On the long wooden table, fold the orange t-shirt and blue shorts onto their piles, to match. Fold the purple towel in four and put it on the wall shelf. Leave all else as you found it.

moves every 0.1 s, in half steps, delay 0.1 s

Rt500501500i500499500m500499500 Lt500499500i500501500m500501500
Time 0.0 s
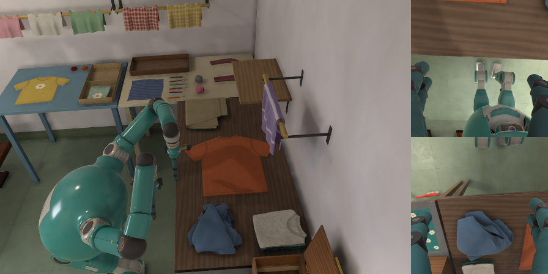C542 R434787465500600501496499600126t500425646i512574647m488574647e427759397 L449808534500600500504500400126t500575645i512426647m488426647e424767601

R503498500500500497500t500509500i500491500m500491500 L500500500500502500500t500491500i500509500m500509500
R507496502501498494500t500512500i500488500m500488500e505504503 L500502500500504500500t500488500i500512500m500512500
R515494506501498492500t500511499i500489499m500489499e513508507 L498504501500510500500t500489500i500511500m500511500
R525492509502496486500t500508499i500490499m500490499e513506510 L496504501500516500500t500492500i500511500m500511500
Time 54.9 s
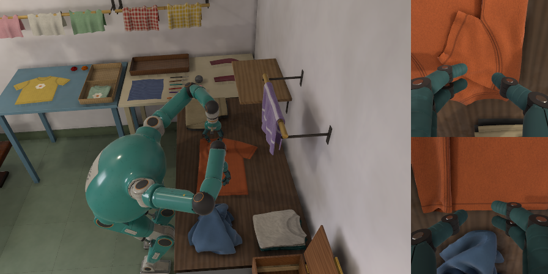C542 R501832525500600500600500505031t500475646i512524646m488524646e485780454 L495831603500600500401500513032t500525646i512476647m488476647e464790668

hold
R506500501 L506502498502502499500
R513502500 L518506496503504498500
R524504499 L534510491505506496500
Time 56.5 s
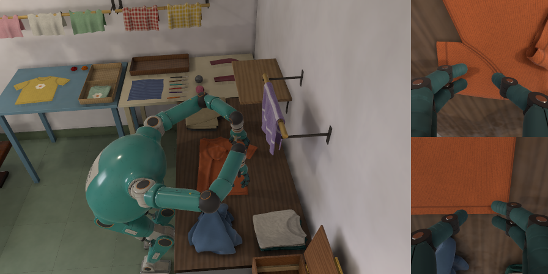C542 R526837525500600500600500505031t500475646i512524646m488524646e491786461 L536840598510599512409504542032t500525646i512476647m488476647e484796646

R526514500 L556508497499512506500
R518510501 L540504499500508503500
R510508500 L524502502498504501500
L511502501500502500500
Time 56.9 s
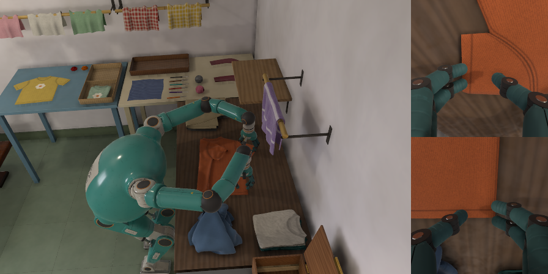C542 R531840525500600500600500505031t500475646i512524646m488524646e492788463 L546842598506599511412500548032t500525646i512476647m488476647e487796639

hold
L500500500500500500500
hold
R501500502
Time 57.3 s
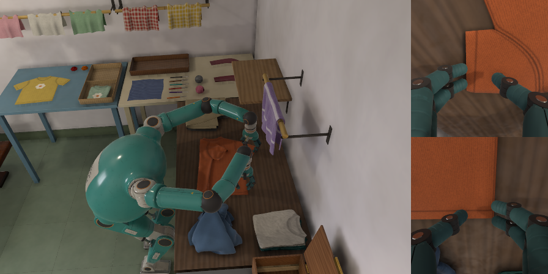C542 R531841525500600500600500505031t500475646i512524646m488524646e492788463 L547842598506599511413500549032t500525646i512476647m488476647e487797638

hold
R500506500 L498504501498500501500
R499510498 L500510503496502501500
R499516498e498496497 L499514506493502501500
R497518500500500497500e498500494 L499514506493502501500
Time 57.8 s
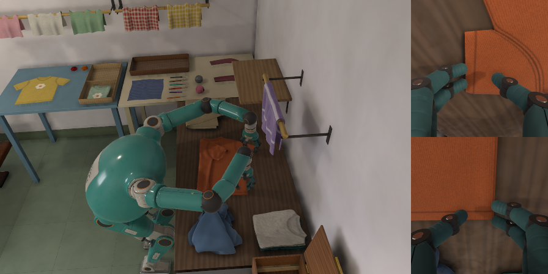C542 R531842525500600500600500505031t500475646i512524646m488524646e492788463 L547843599506600508413501550032t500525646i512476647m488476647e487798640

R497516500 L499514506494502502500
R499514498 L499510506494502502500
L500506503
R500502500
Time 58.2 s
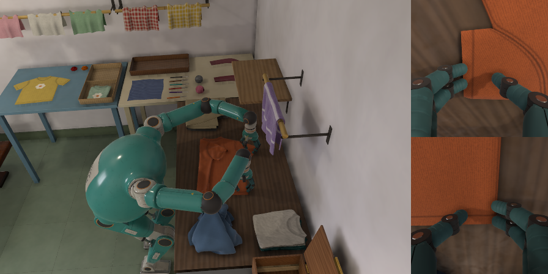C542 R531845525502600500600498505031t500475646i512524646m488524646e492789462 L547846600504600504414502551032t500525646i512476647m488476647e486799642

hold
hold
R500502500 L500502500
R500504500 L501504502
R500506500 L501506502
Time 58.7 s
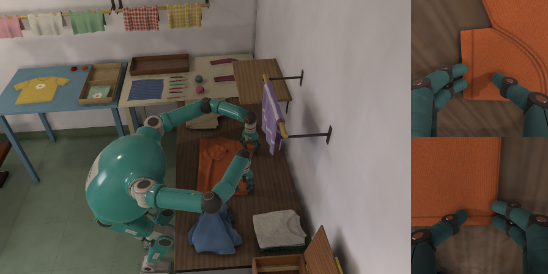C542 R531846525502600500600498505031t500475646i512524646m488524646e492789462 L547846600504600504414502551032t500525646i512476647m488476647e486800642

R500506500 L500506500
R500506500 L500506500
R500508500 L500506500
L500506500
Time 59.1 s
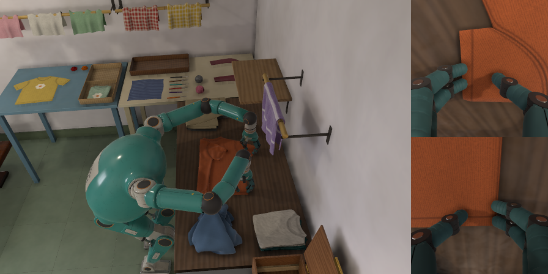C542 R531846525502600500600498505031t500475645i512524646m488524646e492790462 L547847600504600504414502551032t500525646i512476647m488476647e486800642

L500508500
Rt500499500
hold
hold
Rt500498501
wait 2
R500506500t500503501i500496501m500496501 Lt500495500i500505500m500505500
R497506500i500496500 L497506502
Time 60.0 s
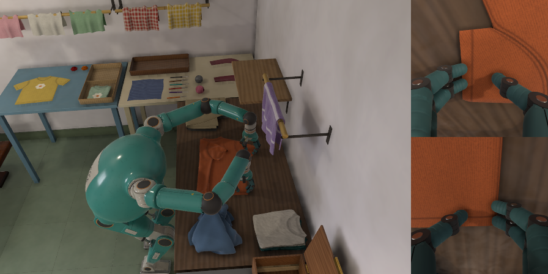C542 R531846525501600500600499505030t500476645i512523647m488524646e492790462 L547847600505600503414502551030t500524645i512477646m488477647e486800642

R494506499t500504500i500495500m500495500 L495506504t500495500m500505500
R494506499t500505500i500494500m500494500 L494506505t500495500i500504500m500505500
R494506499t500505500m500494500 L494506505t500495500i500504500m500505500
R494506499i500495500m500495500 L495508504t500495500i500504500m500505500
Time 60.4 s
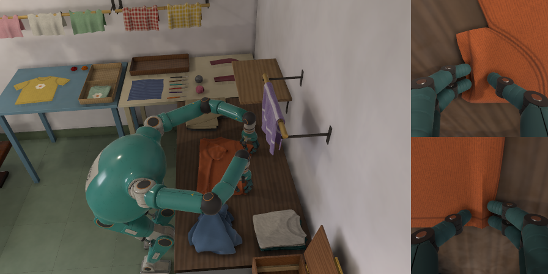C542 R530846525501600500600499505020t500481645i512518647m488518647e492790461 L546847600505600503414502551019t500518645i512481646m488482647e486800643

R494506499t500504501i500494500m500494500 L495506504t500495500i500504500m500505500
R494506499t500504501m500494500 L494506505t500496500i500504501m500505500
R494506499t500504501i500494500m500494500 L494508505t500496500i500504501m500505500
R494508499t500505500i500494500m500494500 L497508505t500496500i500504500m500505500
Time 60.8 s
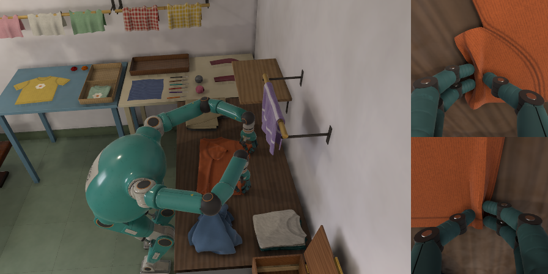C542 R528846525502600500600498505007t500487646i512511647m488511647e491790460 L544847601505600503414503551008t500512645i512486646m488489647e485800645

Rt500505500i500494500m500494500 L495508504t500496500i500505500m500506500
R497506500t500505500i500494500m500494500 L495508504t500496500
R497506500t500503500i500494499m500494499 L495508504t500496500i500504500m500506499
Rt500500499i500492499m500493499 Lt500495500i500504500m500506499
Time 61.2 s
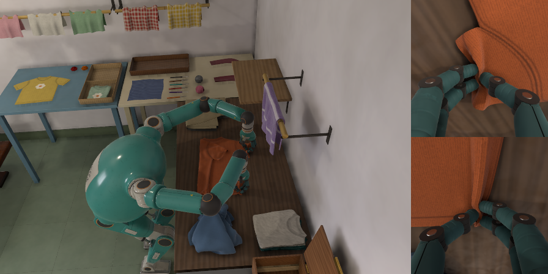C542 R527846525502600500600498505000t500491646i512507648m488506648e491789460 L544847601505600503414503551000t500508646i512490646m488493647e484800646

Rt500507497i500493497m500493497 Lt500495500i500504500m500507499
Rt500513495i500490495m500490495 L500508503t500499499i500505500m500502499
Rt500518492i500487493m500487493 L500508503i500506500
L500508503i500506500
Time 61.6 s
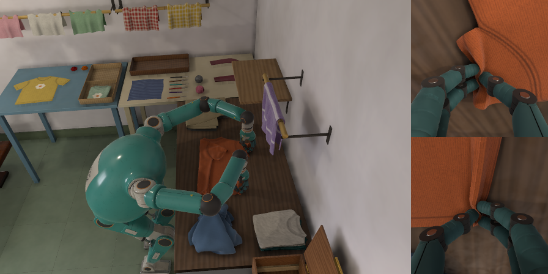C542 R527846525502600500600498505000t500491646i512505647m488505647e491789460 L543847601505600503414503551000t500509646i512492647m488493648e484800646

Lt500495498i500503498m500505498
Lt500489495i500506496m500509496
Lt500483492i500510494m500513494
Lt500483492i500512495m500514494
Li500511495
hold
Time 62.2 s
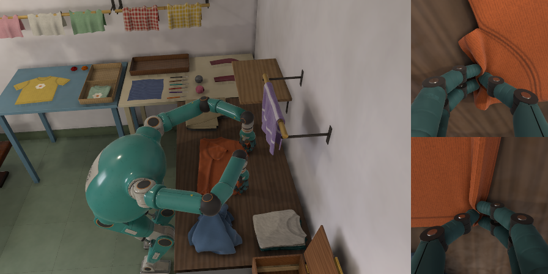C542 R527846525502600500600498505000t500491646i512504647m488505647e491789460 L543847602505600503414502551000t500508645i512494646m488494647e484800646

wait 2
L501504502
L501502502502498499500
R502504499 L498500501502498496500
R502502499 L497494502501496494500
R500498500499500498500 L496490501502496493500
R499496498500500497500 L494484499503494490500
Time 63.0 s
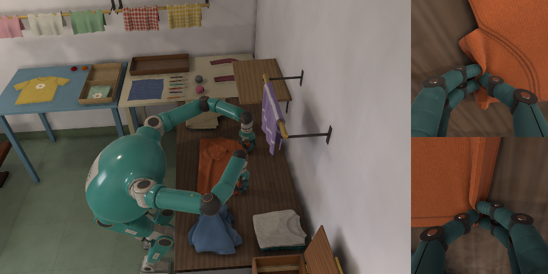C542 R527846525502600500600498505000t500491646i512504647m488505647e491789460 L543846602508600504413505549000t500507645i512494646m488494647e483799648

R499494498 L492480499503494488500
R499492498 L490478500503492485500
R497490500500500497500 L488478501503490485500
R497488500499500496500 L487476500500490484500
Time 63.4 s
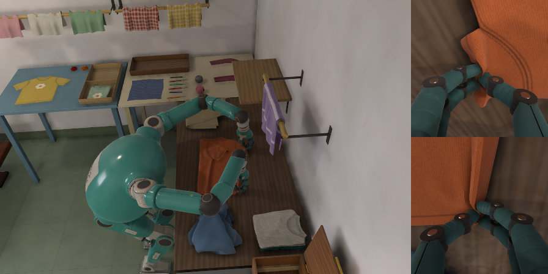C542 R527845525503600500600497505000t500491646i512504647m488505647e490789459 L541842602517598508411512544000t500507645i512493646m488494647e481797651

R496488501499500496500 L484474500498488484500
R493490501499500496500 L480474500495488484500
R492490499501500494500 L478476502495488484500
R492490499501500494500 L478478502496488485500
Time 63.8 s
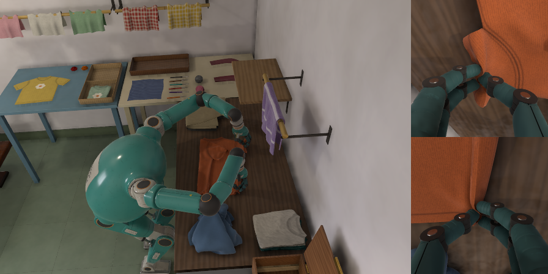C542 R526843525506600500600494505000t500491646i512504647m488505647e490787459 L538837602527596508410523537000t500507645i512493646m488494647e478795655

R492490499501500494500 L477478500495486487500
R492492499501500494500 L474480500493486488500
R490494500501500494500 L473480501493486491500
R488494501501500494500 L472482499491484495500
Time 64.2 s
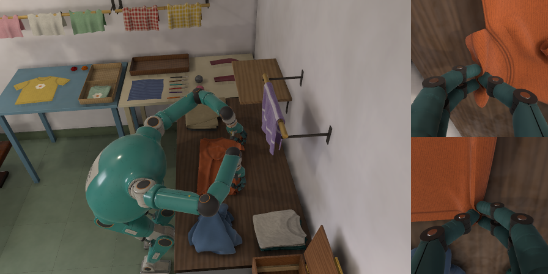C542 R524840524511599500599489505000t500491646i512504647m488505647e488786456 L533832602538592507410535526000t500507645i512493646m488494647e473793660

R486492501501500492500 L469480499489482496500
R484492500501500492500 L467482500489484496500
R484494500499500493500 L466482501489484496500
R484496500499500493500 L467486500488482497500
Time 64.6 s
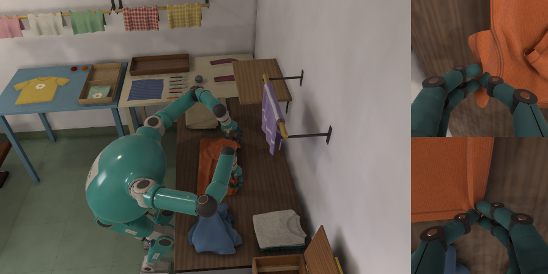C542 R521839525517599501598483505000t500491646i512504647m488505647e487785454 L526828602541591504409540512000t500507645i512493646m488494647e469792664

R484498500501500494500 L466490499488482497500
R484498500502500493500 L464494500489484496500
R484500500501500492500 L466498501492482496500
R483502498499500493500 L466502499494480499500
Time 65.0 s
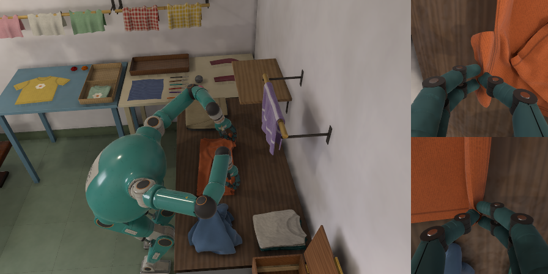C542 R518838525523597501597477504000t500491646i512504647m488505647e486784452 L518826602543590502410543496000t500507645i512493646m488493647e466791667

R484502500499500493500 L466508499496480501500
R484504500501500492500 L464512500496480501500
R484504500501500492500 L464516500496480501500e494492502
R483506498501500492500 L466518499496480501500
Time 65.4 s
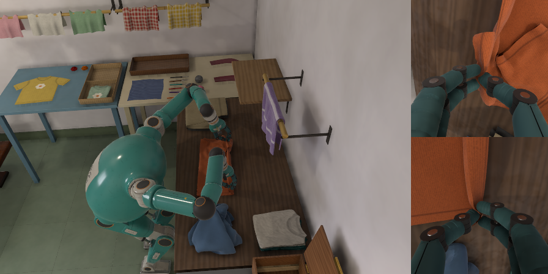C542 R514839524529596501596471504000t500491646i512504647m488505647e485784451 L511828602543590506412543481000t500507645i512494646m488493647e465790668

R486506498499500493500 L469516499497480500500
R486508498499500493500 L472520499497480500500
R487508500501500492500 L476522498498480501500
R487508500501500492500 L476522498501480504500
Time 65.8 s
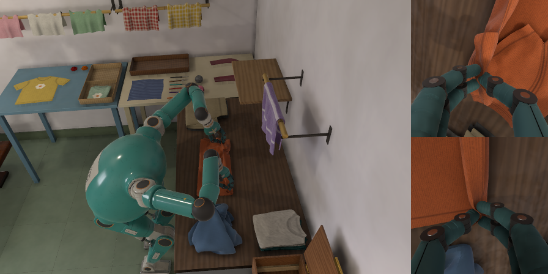C542 R511840524534594501594465504000t500491646i512504647m488505647e484784450 L504832601542590510416543467000t500507645i512494646m488493647e465790667

R489508499501500494500 L479524499502482506500
R490510500501500494500e497494500 L483524498502482506500
R490510500501500494500e497494500 L487524500502484503500
R493506501501500494500 L490520500502488503500
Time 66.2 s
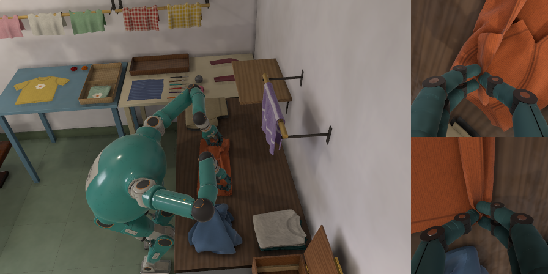C542 R509842524539592502592461504000t500491646i512504647m488505647e484783450 L500837601537591517420541456000t500507645i512494646m488493647e469792664

R496504501 L492516499501490502500
R496506501500500497500 L493514498501492502500
L496510501
R497502500 L497506500501498502500
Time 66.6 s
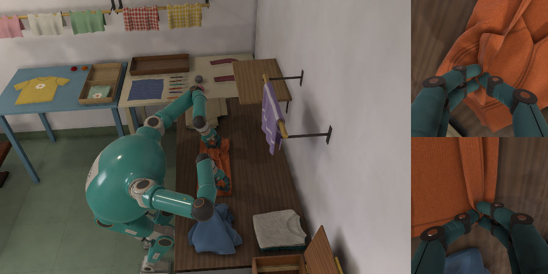C542 R508843524542591502591458504000t500491646i512504647m488505647e484784450 L498840601535591520423540451000t500507645i512494646m488493647e471793663

hold
L500502500
hold
hold
R499502498499500506500i500489494 L499500498497500505500
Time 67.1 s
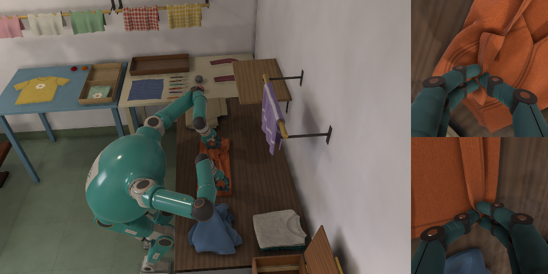C542 R508844524542591502591458504000t500491646i512504647m488505647e484784450 L498841601534592521423540450000t500507645i512494646m488493647e471793663

R497502500499500511500t500506496i500498497m500497497 L498500497493500511500t500495496i500502498m500504497
R497500500498500514500t500488500i500516500m500515500 L496500498491500512500t500514500i500485500m500486499
R494500499498500514500t500476500i500523500m500522499 L495500497491500512500t500524500i500474500m500481499
R494500499498500514500t500474501i500521501m500521500 L495500497491500512500t500524501i500475501m500474500
